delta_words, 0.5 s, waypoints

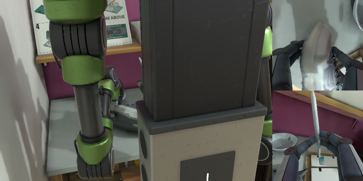R 26 479 1171, -9 2 100, 93 -36 9, 4, tips 0 -10 145, 12 11 146, -12 11 146. L -119 615 1115, -4 98 20, 39 -17 91, 57, tips 0 40 145, 12 -32 147, -12 -36 146. Base. Camera 1458, -2 42 91, 100 5 0

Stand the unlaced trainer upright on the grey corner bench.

R up 1 near 1 tipaway 0 close 4t500518491i500484492m500482491 L left 2 up 2 near 4 tipaway 4 tipright 1 close 15t500476495i500520495m500520496 B500500500
